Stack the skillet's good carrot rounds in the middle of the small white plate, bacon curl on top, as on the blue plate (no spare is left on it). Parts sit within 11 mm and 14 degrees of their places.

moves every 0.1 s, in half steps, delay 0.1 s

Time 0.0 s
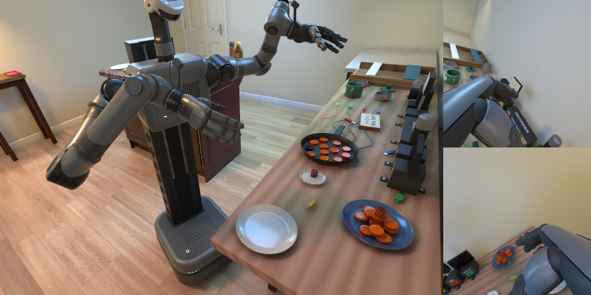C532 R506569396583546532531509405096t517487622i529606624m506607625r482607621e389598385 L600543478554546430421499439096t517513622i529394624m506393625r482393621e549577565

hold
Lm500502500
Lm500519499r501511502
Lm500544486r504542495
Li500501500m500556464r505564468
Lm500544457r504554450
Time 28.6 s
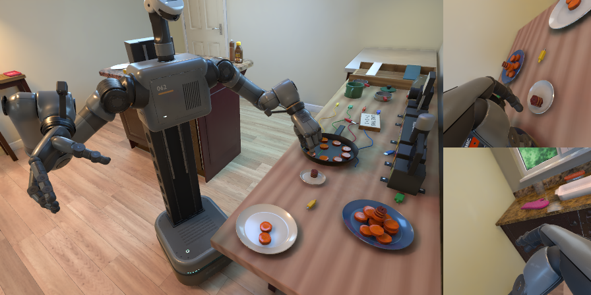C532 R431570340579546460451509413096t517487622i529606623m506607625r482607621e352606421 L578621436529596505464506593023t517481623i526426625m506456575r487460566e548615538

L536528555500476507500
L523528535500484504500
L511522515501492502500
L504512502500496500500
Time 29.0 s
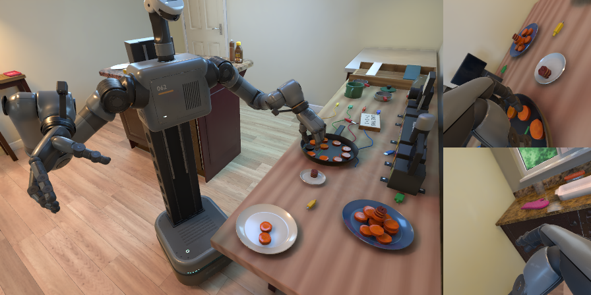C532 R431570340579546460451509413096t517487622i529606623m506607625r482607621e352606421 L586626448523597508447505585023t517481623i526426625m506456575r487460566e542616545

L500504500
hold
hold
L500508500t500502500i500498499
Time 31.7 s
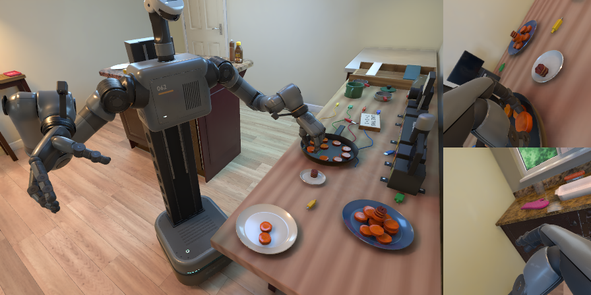C532 R431569340579546460451509413096t517487622i529606623m506607625r482607621e352606421 L585628446523597508447505585016t516476624i525431625m506456570r487460562e542617544

L438470420500510500500
L438482416500510500500
L438490416500512500500
L436496417500512500500t501494499i500506499
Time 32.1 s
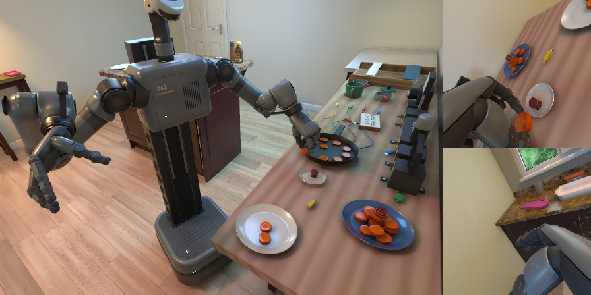C532 R431570340579546460451509413096t517487622i529606623m506607625r482607621e352606421 L572620430524597507453505588016t516476623i525431625m506456568r487459561e550617528

L434500418500512500500
L434500418498512501500
L436500417498512501500
L436500417498512501500
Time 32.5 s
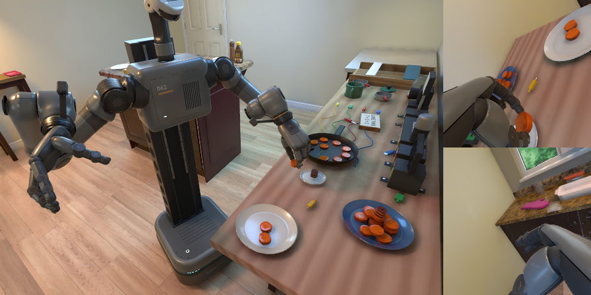C532 R431570340579546460451509413096t517487622i529606623m506607625r482607621e352606421 L559620412524597505461505592016t516476623i525431625m506456568r487459561e552617510

L436500417498512501500
L434500418500512500500
L434500418500514500500t501493499i499507498m500500499r500499499
L436500417498512501500t501492499i499508498
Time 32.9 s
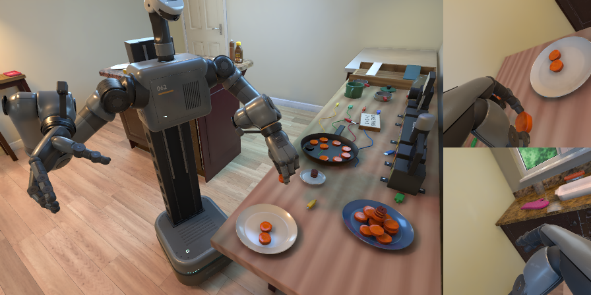C532 R431570340579546460451509413096t517487622i529606623m506607625r482607621e352606421 L545620393524597504469504595016t516476623i525431625m506456568r487459561e549616491

L437502419498512501500m500500498r500499498
L437506419498512501500
L438516420498510501500m500499498
L441524426498510501500r500500499
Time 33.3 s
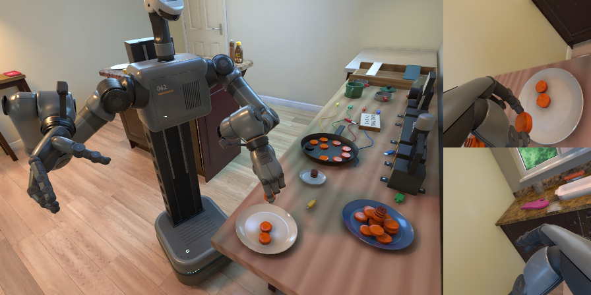C532 R431570340579546460451509413096t517487622i529606623m506607625r482607621e352606421 L531621375524597502478504597015t516476624i525432625m506456567r487458559e543612475

L454534441498508501500
L467540459498506501500
L483536478498504501500
L495526491
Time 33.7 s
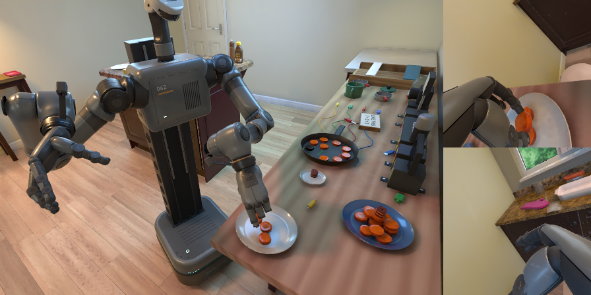C532 R430570340579546460451509413096t517487622i529606623m506607625r482607621e352606421 L520627361524597500484504599016t516476624i525432625m506455565r487458558e536610465

L502514499t502493499i499506499
Lt502495499i499505499m500501501r500500501
Lm500501502r500500502
Lr500501502
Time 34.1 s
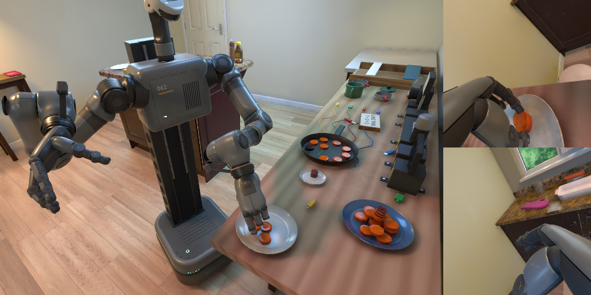C532 R431570340579546460451509413096t517487622i529606623m506607625r482607621e352606421 L520631360524597500485504599016t516476624i525431625m506455565r487458558e535611465

L500500500m500500502
L497504499
L497510499
L497518499e504500502
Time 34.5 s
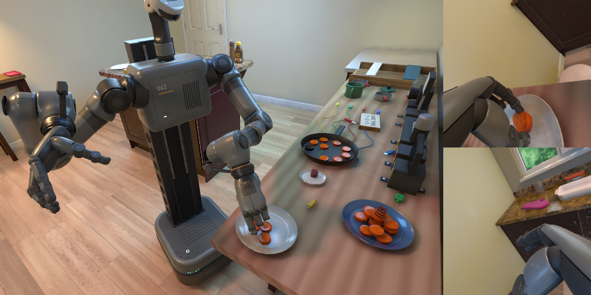C532 R431570340579546460451509413096t517487622i529606623m506607625r482607621e352606421 L519631360524597499484504599016t517476624i525431625m506456568r487459560e535611465

L497524499
L500520500
L500512500
L500506500
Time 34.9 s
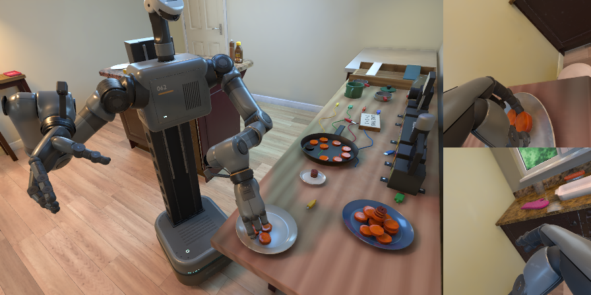C532 R431570340579546460451509413096t517487622i529606623m506607625r482607621e352606421 L519636360524597500484504599016t517476624i525431625m506456568r487459560e535612466

hold
hold
L500500500t501497500i500503500
L500498500t500499500i500500501
Lt500501500i500499500
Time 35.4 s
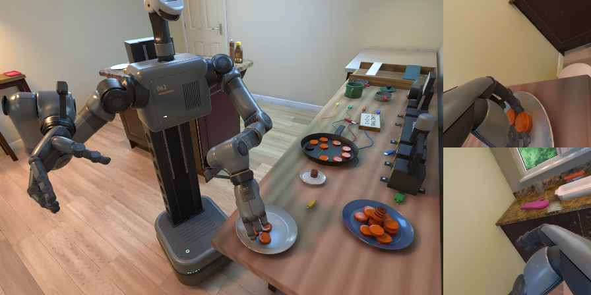C532 R431570340579546460451509413096t517487622i529606623m506607625r482607621e352606421 L519636360524597499484504599016t517477624i525431626m506456568r487459560e535612466

L500496500t500502500i500498500
L500490500t500503500i500498499
L501478502499502498500t500503500i500497500
L508458507499504498500t500507500i501493500m500500503r500500502
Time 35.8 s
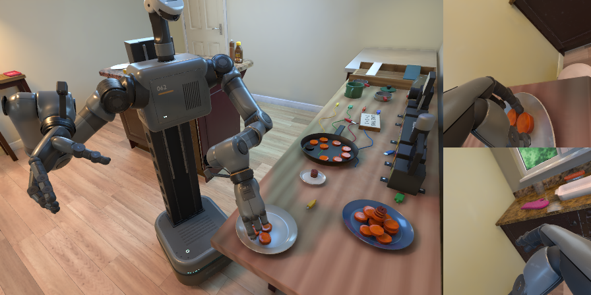C532 R431570340579546460451509413096t517487622i529606623m506607625r482607621e352606421 L519635360524597499485504599020t516479624i526429625m506456568r487459560e535611466

L519442517501506497500m500500505r500501504
L539444535500510496500m500500505r500501505
L561456555500514493500i500499499m500500504
L575470565499516491500r500500503
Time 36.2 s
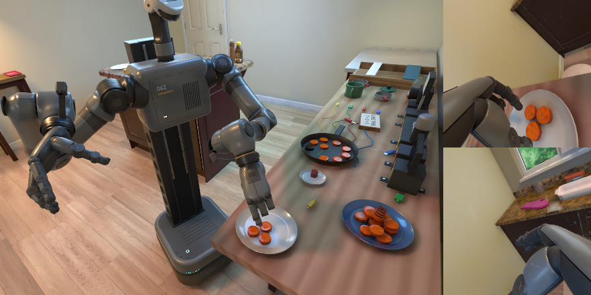C532 R430570340579546460451509413096t517487622i529606623m506607625r482607621e352606421 L525624365527596497491505599029t516485624i526423626m506456573r487460564e540610468

L577482569499516491500
L577492569499516491500
L577496569499518491500e547496590
L577498569498518489500t500499500e543490595
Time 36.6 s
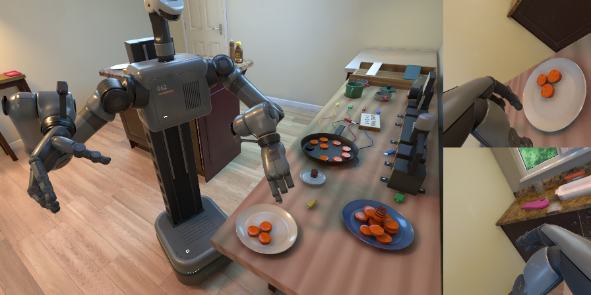C532 R431570340579546460451509413096t517487622i529606623m506607625r482607621e352606421 L542620380533594492504507600029t516485624i526423625m506456574r487460567e551611484

L578500571497518490500
L576502572497520490500
L576500572497520490500
L576500572497520490500
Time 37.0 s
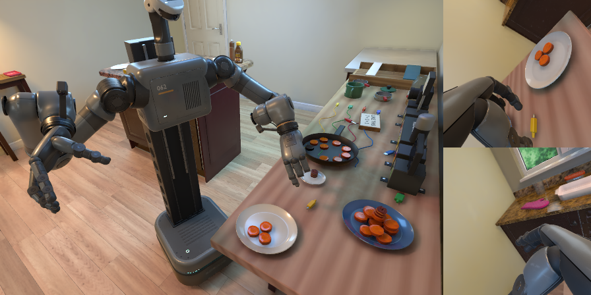C532 R431570340579546460451509413096t517487622i529606623m506607625r482607621e352606421 L559620396539591484520508598028t516484624i526423625m506456574r487460567e559608507

L574500573497520490500
L572502576497520490500
L569502580495518491500
L569502583495518491500e488456595
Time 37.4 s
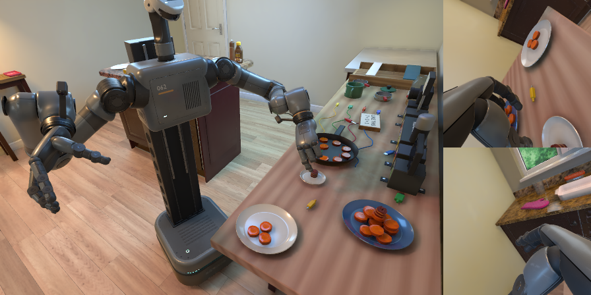C532 R431570340579546460451509413096t517487622i529606623m506607625r482607621e352606421 L574620412542587475536509593028t516484624i526423625m506456574r487460567e561601530

L564500583495520491500e481456587
L559500586495520491500e474462579
L556500590495518491500e467472575
L551502593496518493500e462490561
